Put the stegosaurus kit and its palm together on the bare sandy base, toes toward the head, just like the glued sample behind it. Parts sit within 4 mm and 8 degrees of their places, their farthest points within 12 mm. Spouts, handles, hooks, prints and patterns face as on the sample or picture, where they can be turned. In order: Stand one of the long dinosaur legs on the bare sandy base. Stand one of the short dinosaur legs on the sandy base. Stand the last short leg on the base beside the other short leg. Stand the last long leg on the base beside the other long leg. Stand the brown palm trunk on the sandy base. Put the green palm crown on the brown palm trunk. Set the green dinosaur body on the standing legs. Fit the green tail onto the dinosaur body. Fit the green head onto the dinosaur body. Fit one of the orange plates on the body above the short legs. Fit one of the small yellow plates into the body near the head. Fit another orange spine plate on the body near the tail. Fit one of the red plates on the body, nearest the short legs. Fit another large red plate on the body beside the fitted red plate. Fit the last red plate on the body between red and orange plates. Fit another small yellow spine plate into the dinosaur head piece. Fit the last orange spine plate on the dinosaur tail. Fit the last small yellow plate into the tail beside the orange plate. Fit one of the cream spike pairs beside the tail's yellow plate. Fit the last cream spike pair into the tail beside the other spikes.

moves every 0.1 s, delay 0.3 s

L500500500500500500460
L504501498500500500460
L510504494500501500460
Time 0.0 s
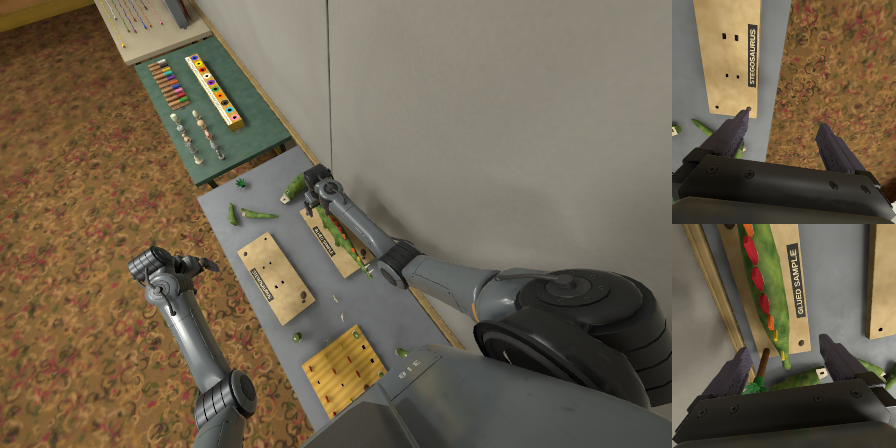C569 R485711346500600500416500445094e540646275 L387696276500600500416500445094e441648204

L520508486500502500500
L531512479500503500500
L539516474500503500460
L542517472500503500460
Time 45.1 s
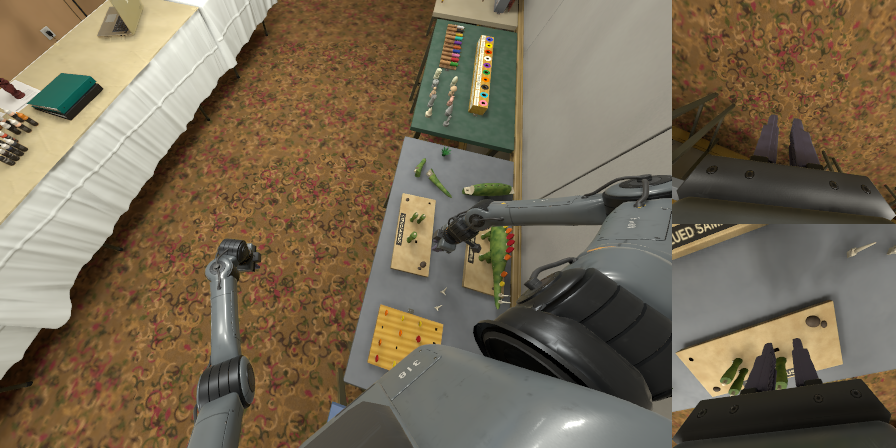C569 R602722311500600501466501406026e636588293 L420724295500600501493499600020e444640214

R506499449499481500500
R506499449499481500500
R505499450500481500500
R505499450500481500500
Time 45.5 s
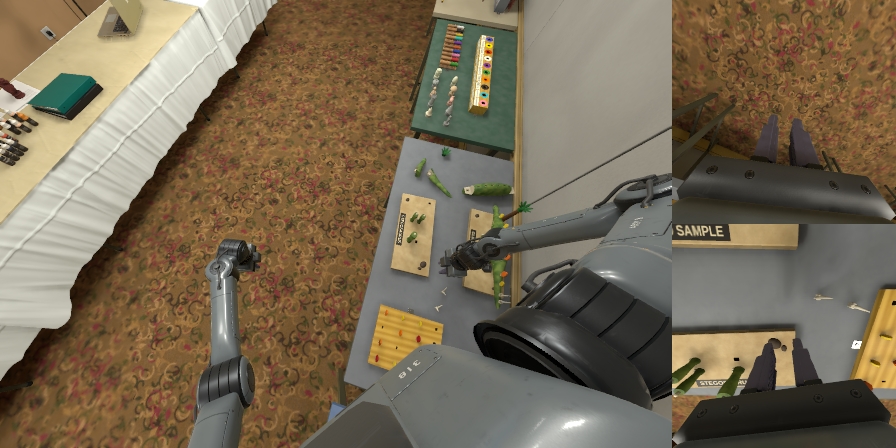C569 R605722288500600501494501400026e638584292 L420724295500600501493499600020e444640214

R506499450500481500500
R506499449500481500500
R506499449500481500500
R505498449500481500500
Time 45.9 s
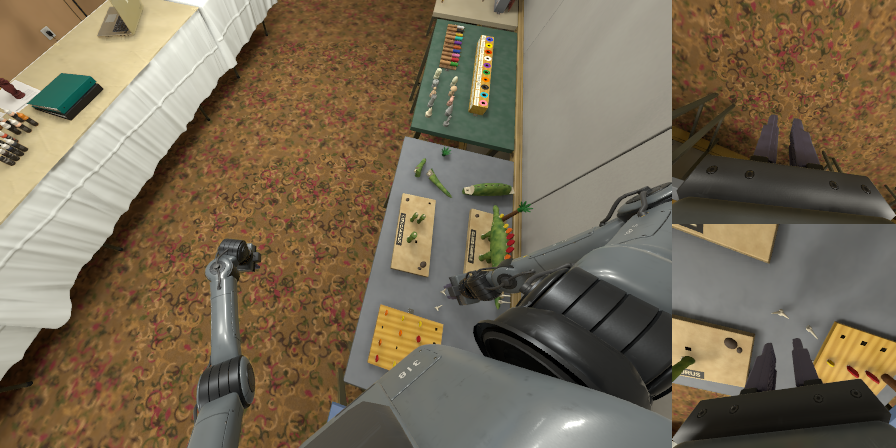C569 R608722266500600500523500403026e640585288 L420724295500600501493499600020e444640214

R505498449500481500500
R506499449500481500500
R506499450500481500500
R506499450500481500500
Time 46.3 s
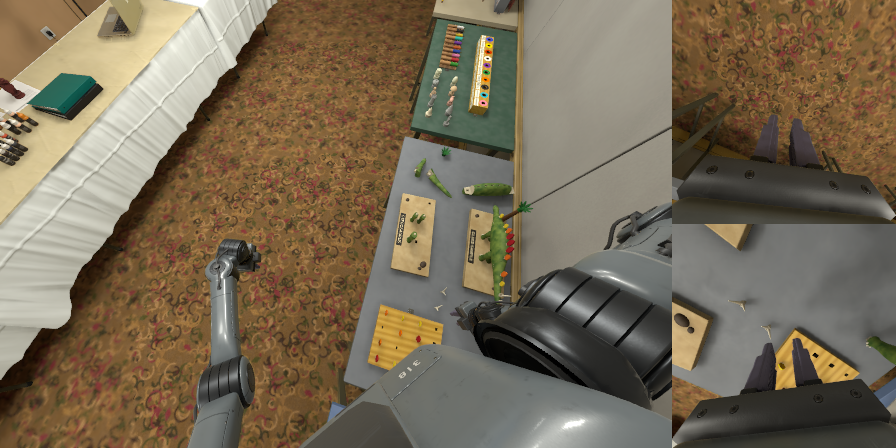C569 R610721243500600500550500414026e642590281 L420724295500600501493499600020e444640214

R505499449500481500500
R505499449500481500500
R506499451500481500500
R505499454500482500500
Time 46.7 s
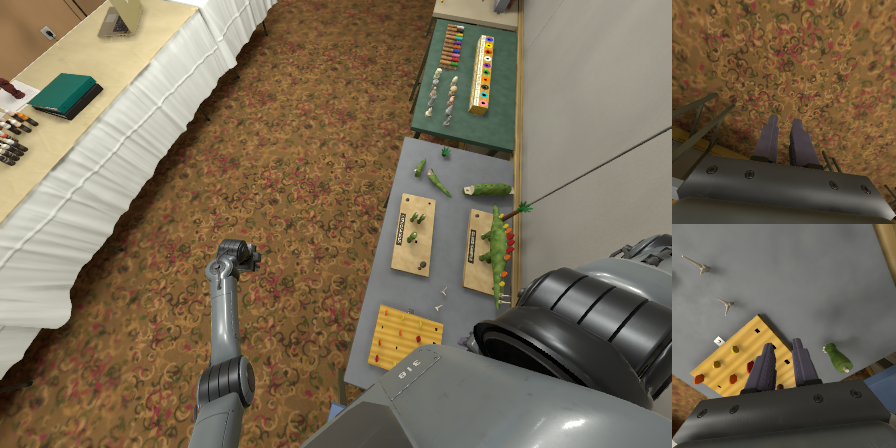C569 R613720221500600500573500432026e644597269 L420724295500600501493499600020e444640214

R504500461500485500500
R503502469500489500500
R502504480500493500500
R501505488500496500500
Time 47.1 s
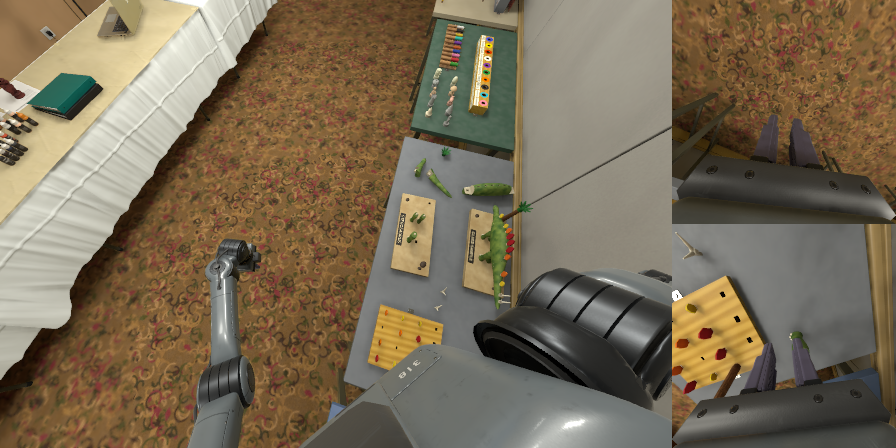C569 R615720200500600500589500454026e644604254 L421724295500600501493499600020e444640214

R501505495500498500500
R501505498
hold
R499502501
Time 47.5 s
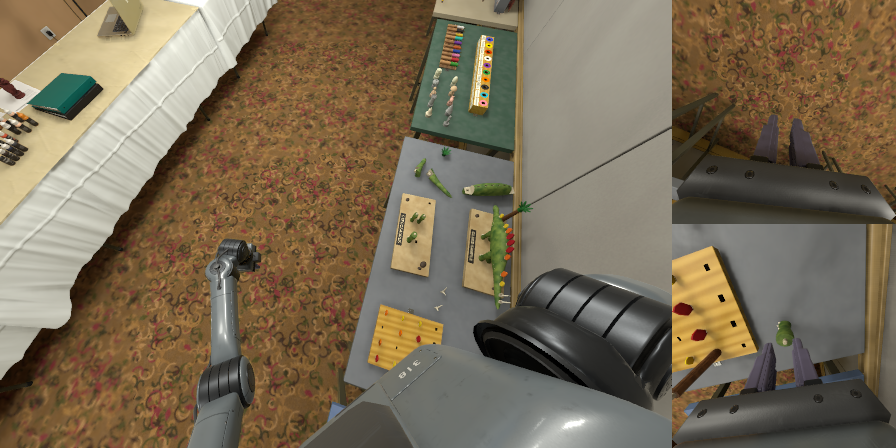C569 R616722191500600500593500463026e642607246 L420724295500600501493499600020e444640214

hold
hold
hold
R500502500
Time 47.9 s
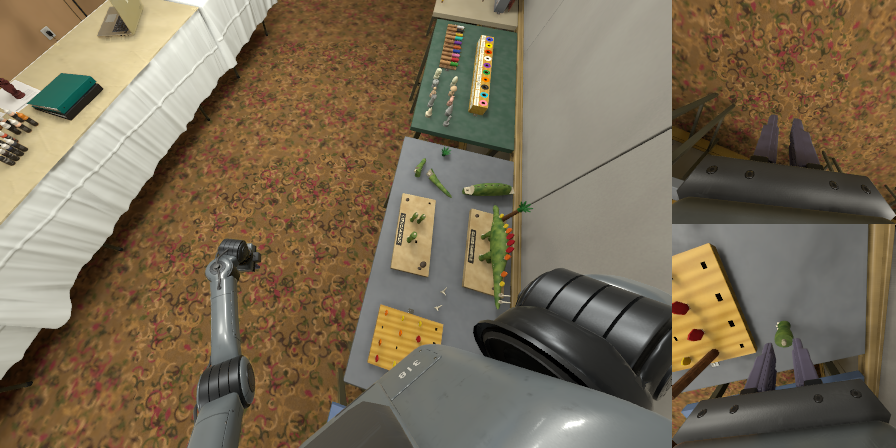C569 R616723191500600500593500463026e642608246 L421724295500600501493499600020e444640214

R500504500
R500508500
R500511500500499500500
R499511500e495508500
R500509500
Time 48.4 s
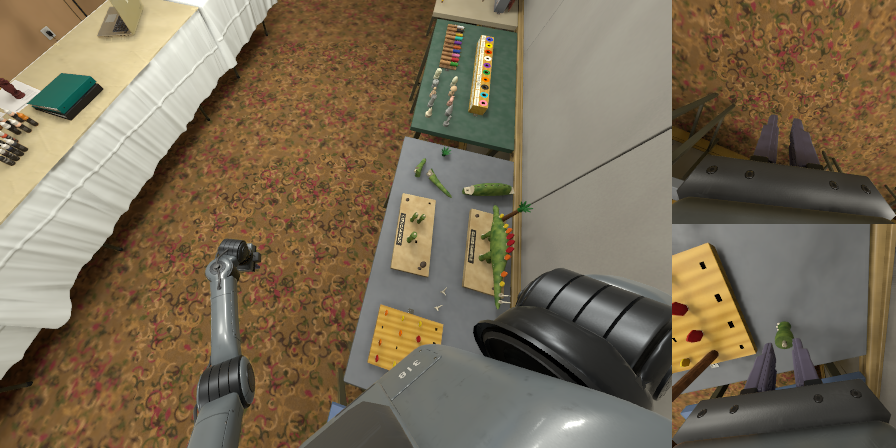C569 R616724191500600500593500463026e642608245 L420724295500600501493499600020e444640214

R500506500
R500503499
hold
hold
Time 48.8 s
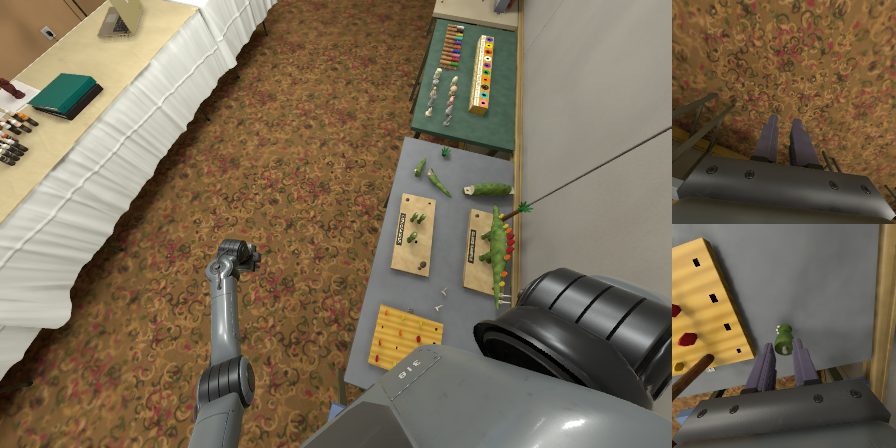C569 R616729192500600500593500464026e640611245 L420724295500600501493499600020e444640214

R500500500500500500474
hold
hold
hold
hold
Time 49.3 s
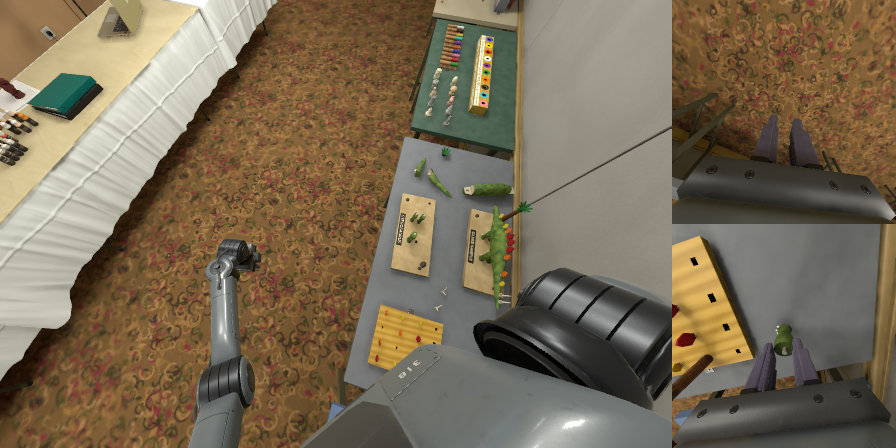C569 R616729191500600500593500464026e639612245 L420724295500600501493499600020e444640214

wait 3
R500497500
R500493501
R500487502
R500483504500501500500
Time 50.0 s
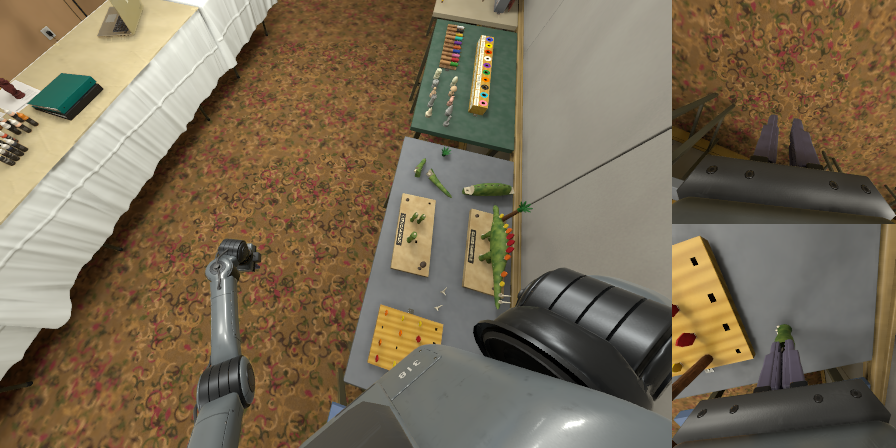C569 R616729191500600500593500464006e639612245 L420724295500600501493499600020e444640214

R498483513500504500500
R496485524500507500500
R493488538500510500500
R491491548500512500500
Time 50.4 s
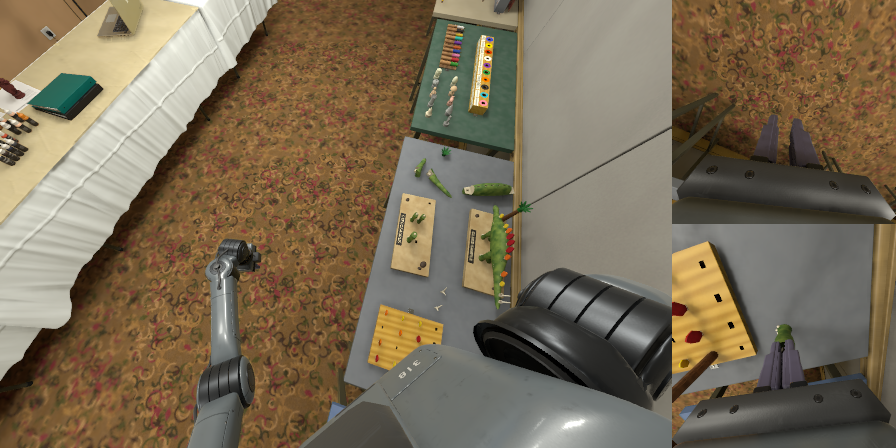C569 R616724192500600500593500464006e641609247 L420724295500600501493499600020e444640214

R491492553500513500500
R491492554500514500500
R490493554500515500500
R490493554501515500500
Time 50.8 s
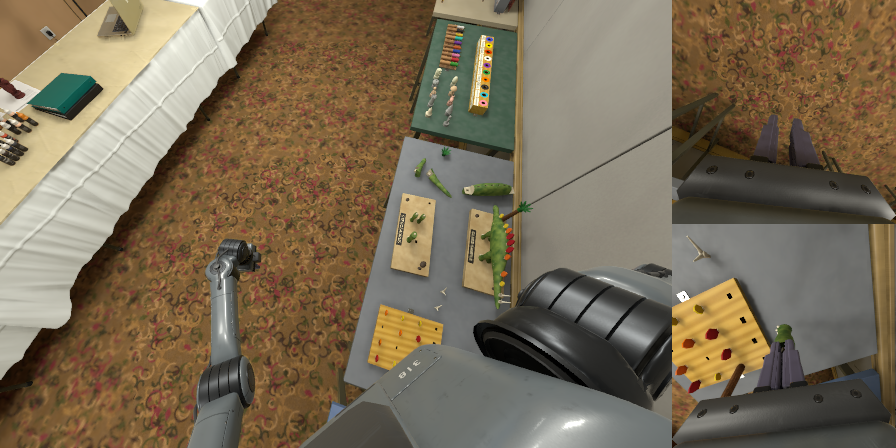C569 R613719208500600500587500451006e644602259 L421724295500600501493499600020e444640214

R490492554501514501500
R491492554500514501500
R491493555500514500500
R491493554500515500500
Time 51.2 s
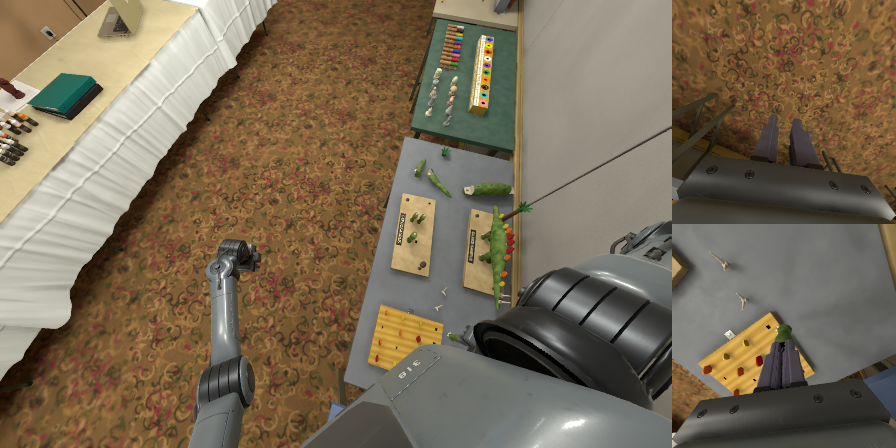C569 R609715232500600500574500432006e644592275 L420724295500600501493499600020e444640214

R490492554499515500500
R491492554499515500500
R491493554500515500500
R491493553500514500500
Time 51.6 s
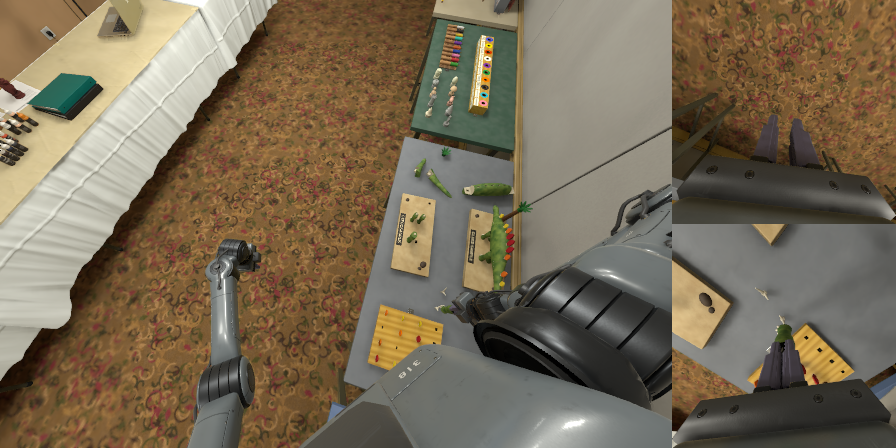C569 R604712255500600500557500418006e640581288 L420724295500600501493499600020e444640214

R490492554500514500500
R490492555500515500500
R491493554500515500500
R491493553500514499500
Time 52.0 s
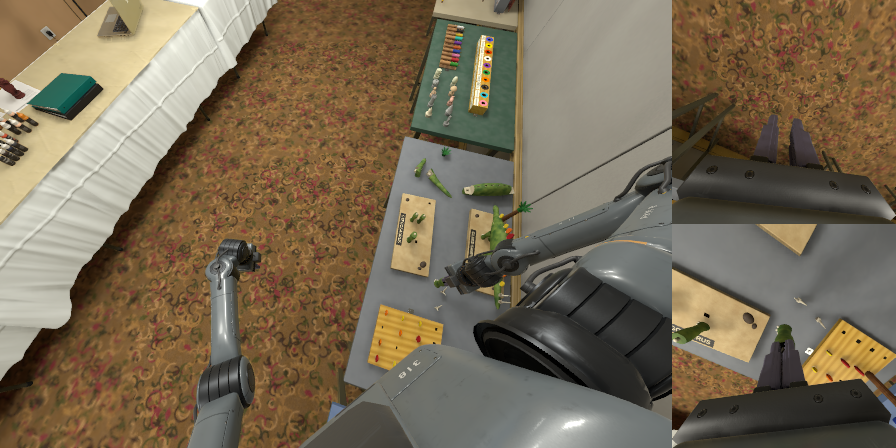C569 R600709279500600500538500408006e637573296 L420724295500600501493499600020e444640214

R491494552500514499500
R491496550500513500500
R492502542500511500500
R494510533500509500500
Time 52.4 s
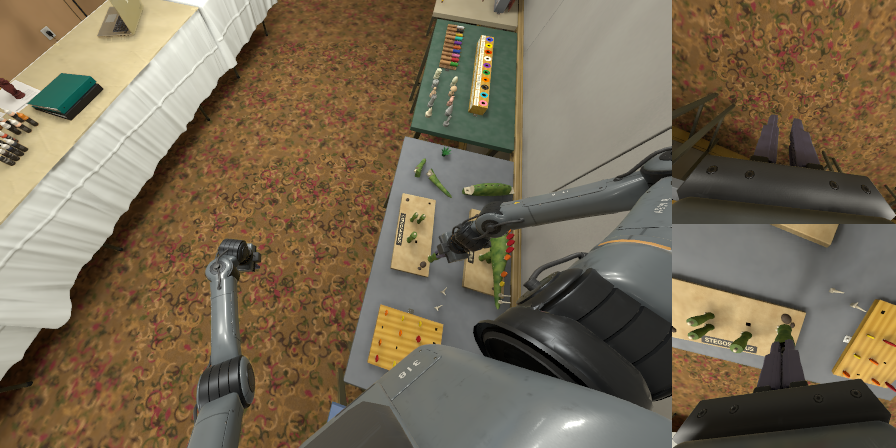C569 R596705304500600500517500401006e636571297 L421724295500600501493499600020e444640214

R496520521501506500500
R498527512501503500500
R499530505
R500528501
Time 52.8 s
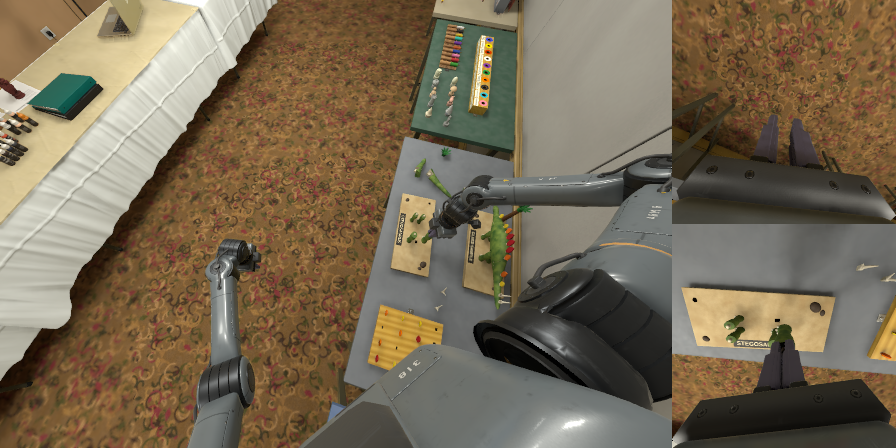C569 R592706323500600500499500400006e635580297 L420724295500600501493499600020e444640214

R500520500
R500511500
R500505500
hold
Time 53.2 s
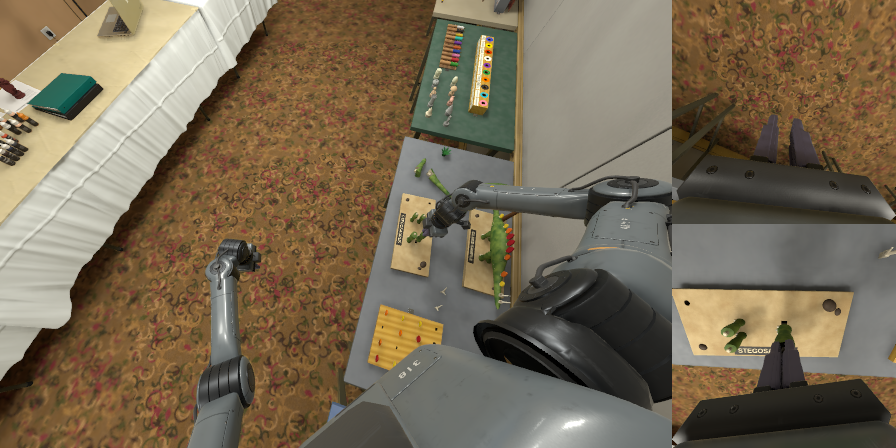C569 R592719326500600500496500400006e632594295 L420724295500600501493499600020e444640214

hold
hold
hold
hold
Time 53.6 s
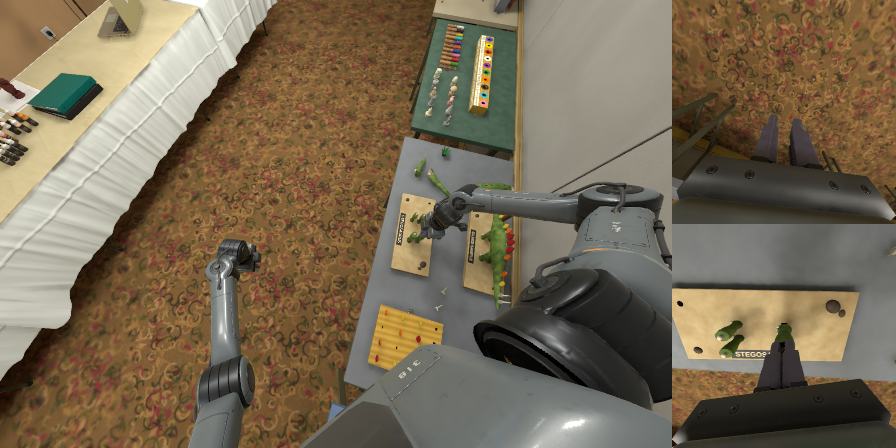C569 R592722326500600500496500400006e631597294 L420724295500600501493499600020e444640214

hold
R502502500
R502504500
R501504499500501500500
R500504500
R500504500
R500503499
